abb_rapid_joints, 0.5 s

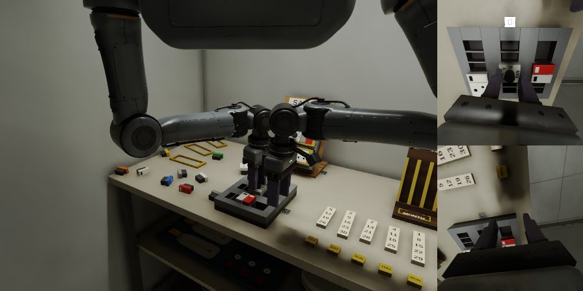R joints -27 28 -41 127 -36 -89 24, 115 -97 108, 0 0 -100, -87 50 0, 55. L joints -3 3 -49 96 -20 -92 119, 256 -48 71, 0 0 -100, -77 64 0, 36. Torso joints 596. Base. Camera -560 -12 500, 93 10 -35, 10 -99 -1
T_ROB_R: MoveAbsJ [-27.1,28.0,-41.4,127.4,-36.0,-88.9,24.3], vmax, fine, tool0;
T_ROB_R: g_MoveTo 54.7;
T_ROB_L: MoveAbsJ [-3.4,2.7,-48.7,96.3,-19.8,-92.1,118.6], vmax, fine, tool0;
T_ROB_L: g_MoveTo 36.3;
Set_torso [595.7];
Set_base [0.0,0.0,0.0];

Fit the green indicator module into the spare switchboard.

T_ROB_L: MoveAbsJ [-4.3,0.8,-44.4,100.5,-21.9,-97.4,112.7], vmax, fine, tool0;
Set_base [-0.1,-0.2,0.0];
